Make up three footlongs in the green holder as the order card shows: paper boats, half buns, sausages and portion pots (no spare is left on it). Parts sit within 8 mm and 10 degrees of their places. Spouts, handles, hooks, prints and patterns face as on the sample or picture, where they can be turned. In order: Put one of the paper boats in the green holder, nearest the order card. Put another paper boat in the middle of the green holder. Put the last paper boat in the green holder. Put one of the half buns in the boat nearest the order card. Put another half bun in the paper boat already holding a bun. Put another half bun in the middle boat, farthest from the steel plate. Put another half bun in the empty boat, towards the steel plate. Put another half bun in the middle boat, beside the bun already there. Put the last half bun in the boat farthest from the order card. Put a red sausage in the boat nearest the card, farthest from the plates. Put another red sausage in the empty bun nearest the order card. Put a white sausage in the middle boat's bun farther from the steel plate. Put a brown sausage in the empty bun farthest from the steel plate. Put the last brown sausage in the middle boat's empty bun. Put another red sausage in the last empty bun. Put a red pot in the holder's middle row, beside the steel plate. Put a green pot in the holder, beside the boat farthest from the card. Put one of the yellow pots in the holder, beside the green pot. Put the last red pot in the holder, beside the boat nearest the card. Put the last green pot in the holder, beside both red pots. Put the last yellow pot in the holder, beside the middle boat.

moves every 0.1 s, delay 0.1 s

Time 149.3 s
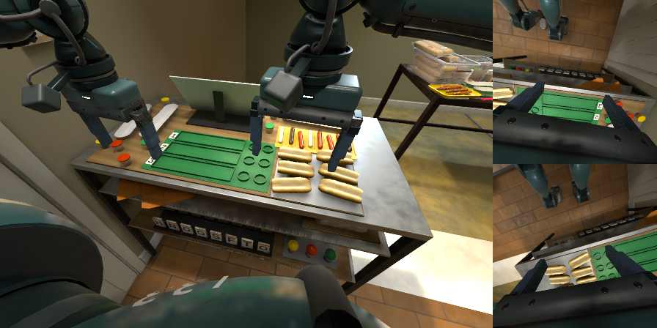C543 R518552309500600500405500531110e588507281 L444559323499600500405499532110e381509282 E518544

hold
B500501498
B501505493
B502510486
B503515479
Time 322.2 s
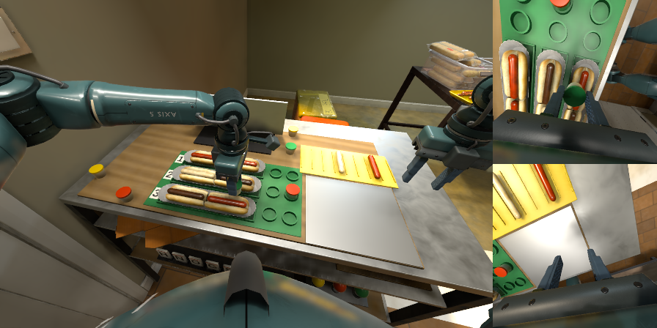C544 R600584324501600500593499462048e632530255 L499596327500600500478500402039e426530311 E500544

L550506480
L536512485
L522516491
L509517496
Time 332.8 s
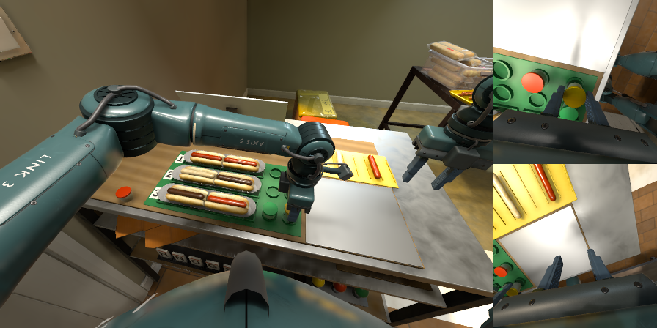C544 R600583324501600500593500462048e632530255 L529606317500600500478500402039e456536312 E500544

L501508500
L500508500
L500506500
L500504500
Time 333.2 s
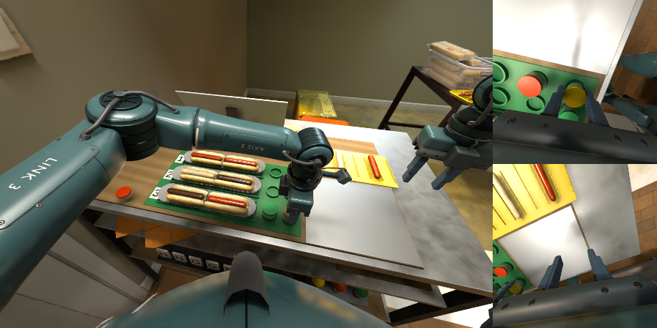C544 R600583324501600500593500462048e632530255 L529609317500600500478500402039e456538312 E500544

L500502500500500500509
L500501500
hold
hold
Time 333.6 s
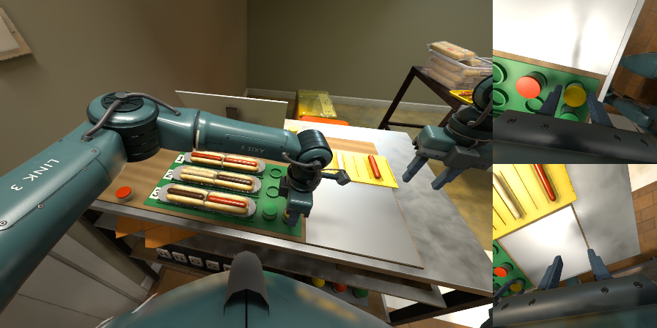C544 R600583324501600500593500462048e632530255 L529610317500600500478500402048e456538312 E500544

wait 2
L500494500
L499487499
L496474497
L494464494
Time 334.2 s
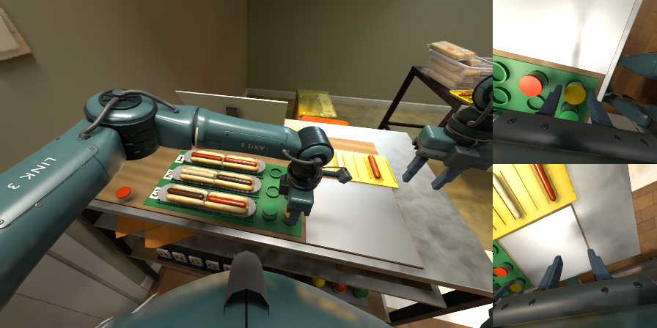C544 R600583324500600500593500462048e632530255 L529604316500600500478500402048e455535312 E500544

L491467491
L490476490499500500540
L492487492499500500540
L495496495500500500540e494494500
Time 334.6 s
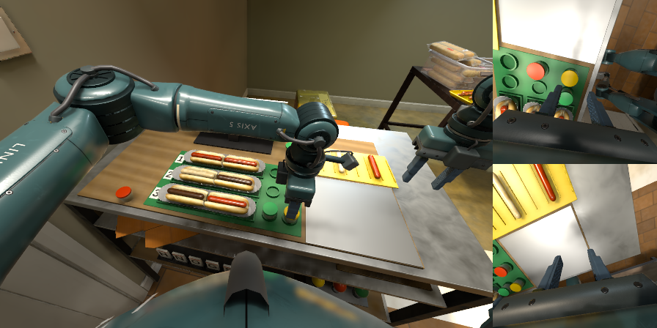C544 R600583324500600500593500462048e632531255 L525593313500600500478500402053e450529312 E500544

L497500497500500500540e497496500
L499501499500500500540
L500501500500500500534
hold
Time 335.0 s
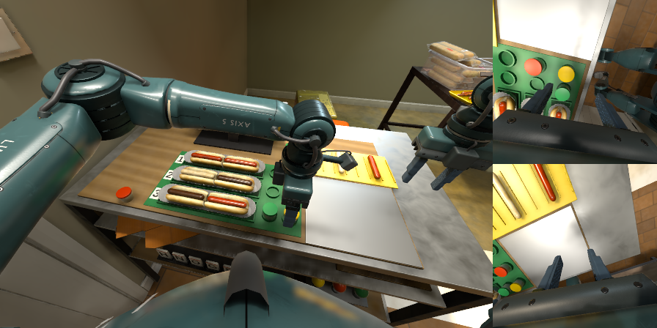C544 R600584324501600500593500462048e632531255 L524594312500600500478500402089e449528312 E500544

hold
hold
hold
B500500501
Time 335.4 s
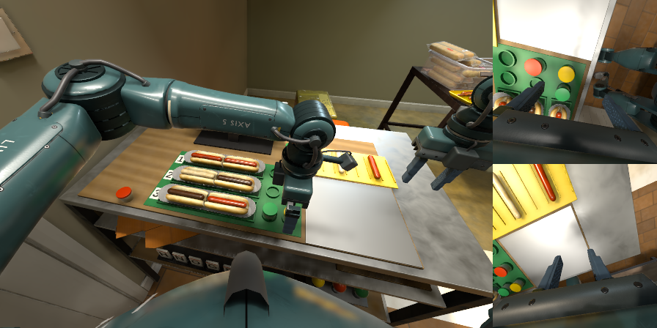C544 R600584324501600500593500462048e632531255 L524594312500600500478500402109e449528312 E500544

B501502508
B503506522
B504509539
B505512553
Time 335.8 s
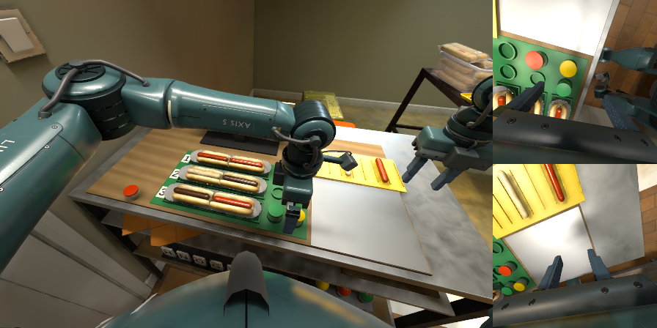C544 R600584324500600500593500462048e632531255 L524594312500600500478500402109e449528312 E500544

B506515562
B507516568
B507517570
B507516567
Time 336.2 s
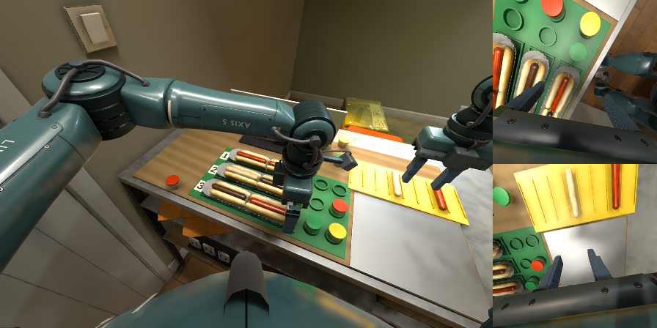C544 R600584324500600500593500462048e634531251 L524594312500600500478500402109e453528313 E500544

B506514560
B505511549
B504508536
B502505520
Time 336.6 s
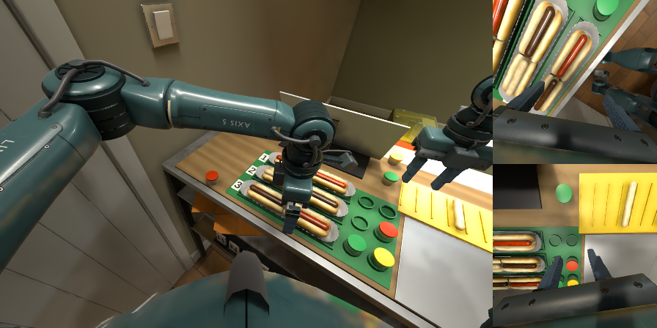C544 R600584324501600500593499462048e632530255 L524594312501600500478500402109e450529312 E500544

hold
R501500499500500501500
hold
R500500501
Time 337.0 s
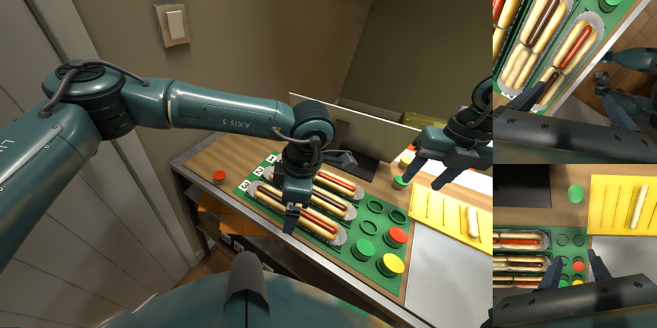C544 R600584324500600500593500462048e632531255 L524594312500600500478500402109e449529312 E500544

hold
hold
hold
R496500501500501500500 L497495500
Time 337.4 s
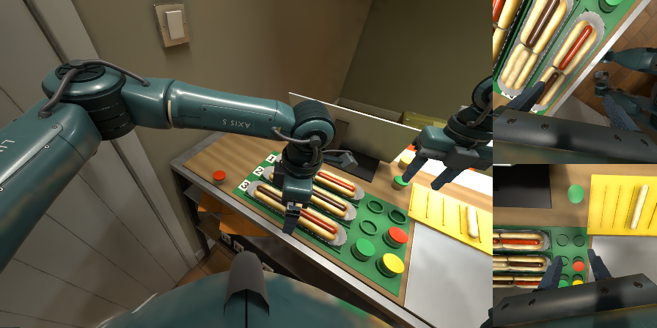C544 R600584324500600500592500462048e632531255 L524593312500600500478500402109e449529312 E500544

R488501503500502500500 L492487500
R471501507500505500500 L480474499
R455502511500508500500 L469462498
R441504513500511499500 L460455499
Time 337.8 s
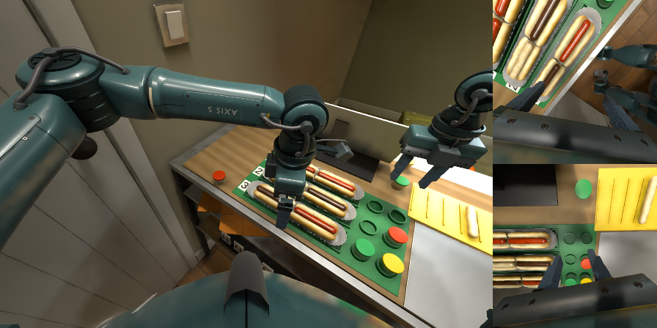C544 R585585327500600500589500454048e629528263 L514580311501600501478501402109e441523312 E500544

R434507515500512500500e475486547 L455454499
R432509516500513500500e468486550 L453454499
R432510517500513500500e462489550 L453455498
R431511517500513500500 L453454498
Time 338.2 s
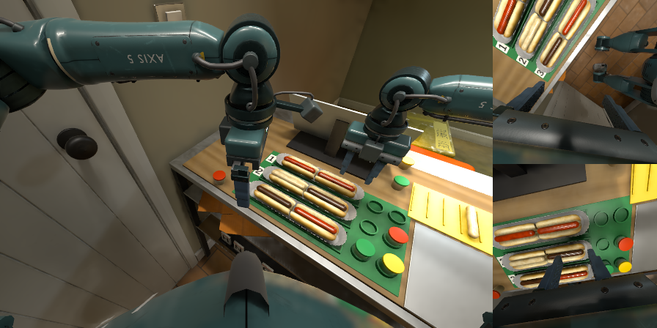C544 R559588333500600499580499440048e616523284 L497563311501600501478501402109e421514306 E500544

R431512517501513500500 L452454498
R432512516501513500500 L452454498
R432512516501513500500 L453454498e466481472
R432512517501513500500 L458454499e471475469
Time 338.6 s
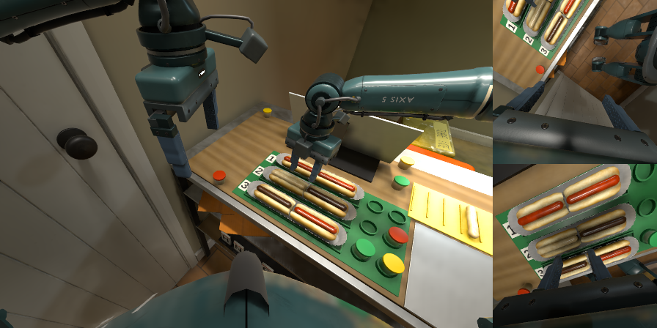C544 R525594340501600500565499424048e593523303 L474541310501600501478501402109e404507296 E500544

R431513517501513501500 L464457499e478473469
R431513517500513501500 L476467499e488477475
R433512518500513500500 L488479500e496483483
R436511517501512500500 L496490500e500491492
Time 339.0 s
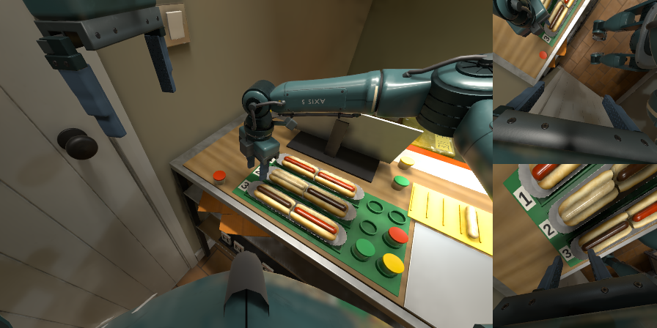C544 R499599346500600499551499414048e564528312 L465529310500600500478500402109e398498285 E500544

R441511515501511500500 L499497500e500497498
R457509512501508500500
R475507508501505501500
R490505505
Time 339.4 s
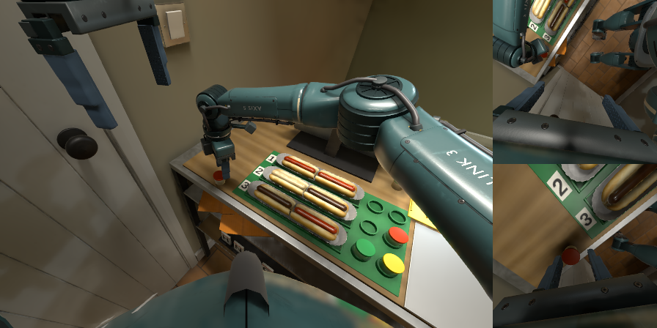C544 R479604350500600499540499408048e542534311 L465528310500600500478500402109e398497284 E500544

R498504503
hold
R501501501
hold
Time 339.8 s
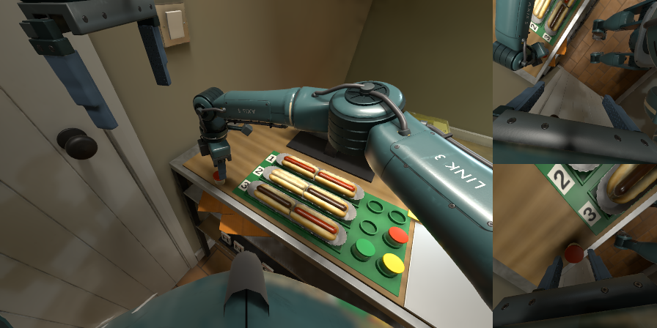C544 R478605351500600500540500408048e541535311 L465528310500600500478500402109e398497284 E500544

hold
R499502501
R498505501
R498510501500501499500
R499514501
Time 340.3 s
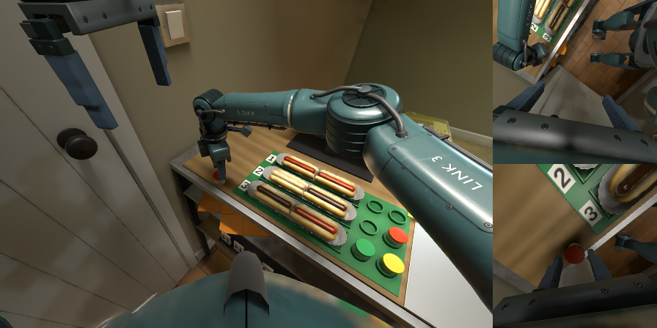C544 R478607351500600500539500408048e540536311 L465528310500600500478500402109e398497284 E500544

R499514500500500500500
R500511500500500500497
hold
R500501500500500500496
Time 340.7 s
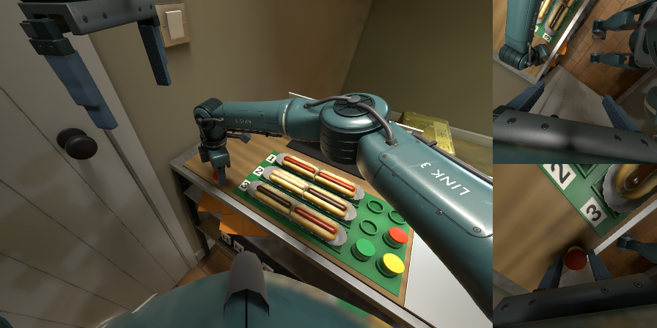C544 R478611351500600500539500408043e539539311 L465528310500600500478500402109e398497284 E500544

R500500500
R500500500500500500497
hold
R500500500500500500497
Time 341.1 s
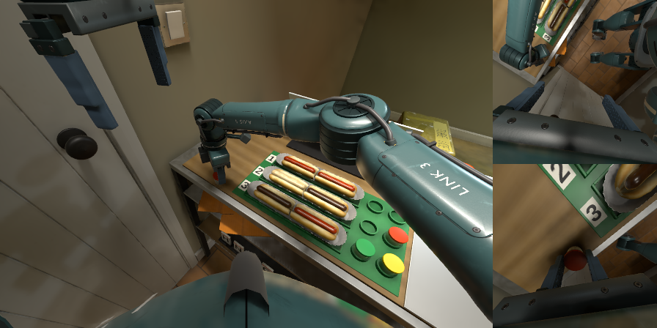C544 R478611351500600500539500408039e539539311 L465528310500600500478500402109e398497284 E500544

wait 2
R500494500
R502487499
R509474498500502500500
R519466496500504500500
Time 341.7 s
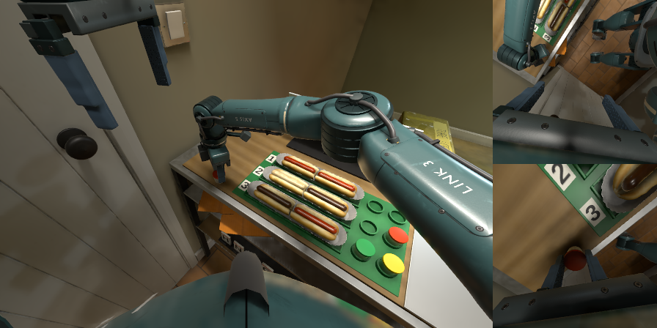C544 R478607351500600500539500408039e542535311 L465528310500600500478500402109e398497284 E500544

R537470492500507500500
R555481488500511500500
R566492486500513500500
R570498485500514500500e568485489
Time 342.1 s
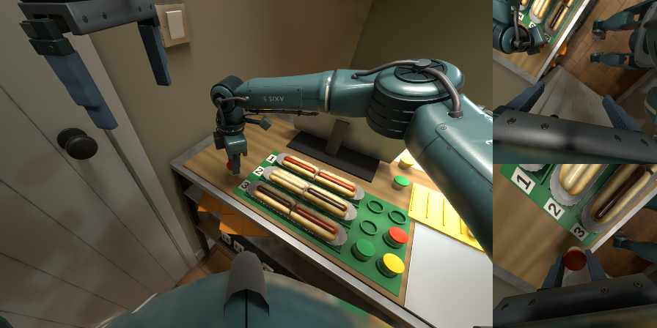C544 R500596347500600501524501403039e566525312 L465528310500600500478500402109e398497284 E500544

R571500484499514500500e566489483
R571501484499514500500e564493477
R572501484499514500500e560495472
R572501484499514500500
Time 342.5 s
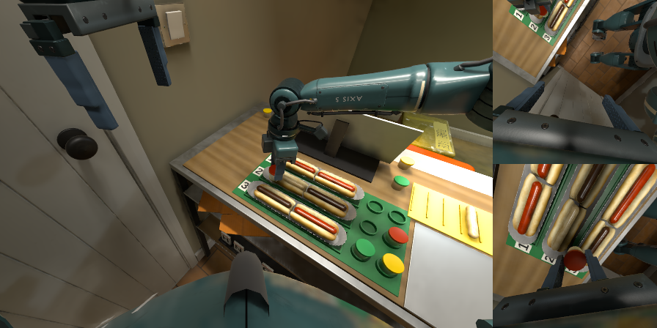C544 R531596340499600501503501400039e594521302 L465528310500600500478500402109e398497284 E500544

R571501484499514500500
R571501484499514499500
R571500485500514499500
R570501485500514500500
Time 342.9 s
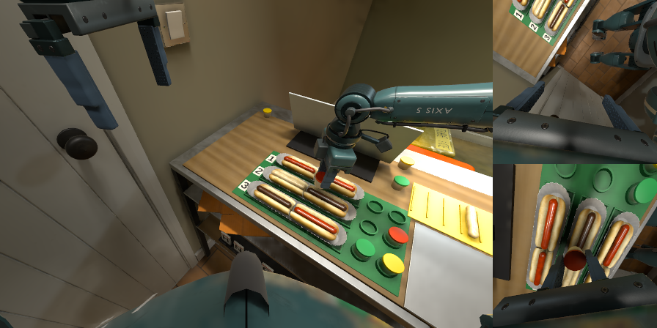C544 R558596335500600500485500401039e616523284 L465528310500600500478500402109e398497284 E500544

R567504485499514500500
R561507486499512499500e524509460
R544512490499509499500
R526516495500505500500
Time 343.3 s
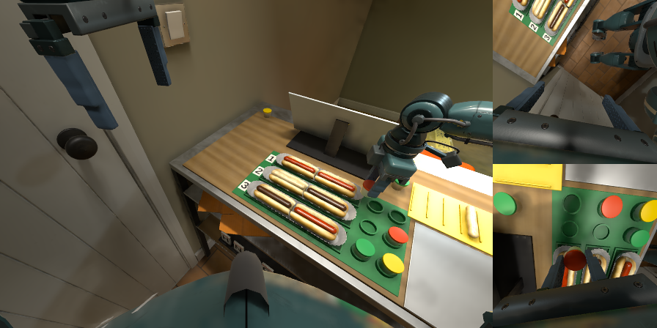C544 R587599329499600500465500406039e628528266 L465528310500600500478500402109e398497284 E500544

R513518498500502499500
R505515500500501499500
R500510500
R499505500
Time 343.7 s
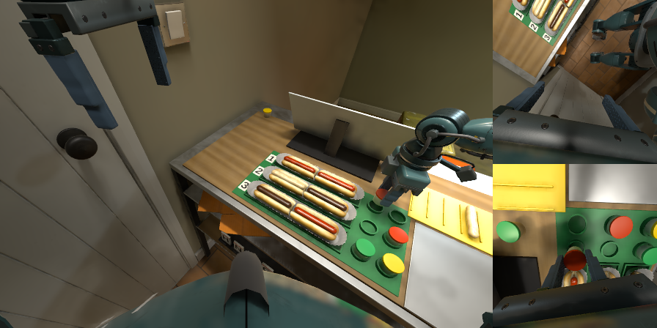C544 R591605328500600500463500407039e629530265 L465528310500600500478500402109e398497284 E500544

hold
hold
R500500500
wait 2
R500501499
R500503499
